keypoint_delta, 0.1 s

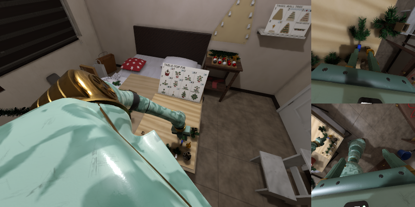R 398 170 -96, 0 100 0, 56 0 -83, 110. L 184 729 333, 29 95 -11, 90 -31 -32, 28. Base. Head 56 49. Camera 819, 0 75 66, 100 0 0

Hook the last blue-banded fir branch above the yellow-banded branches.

R500500500 L498505502500500500500500499
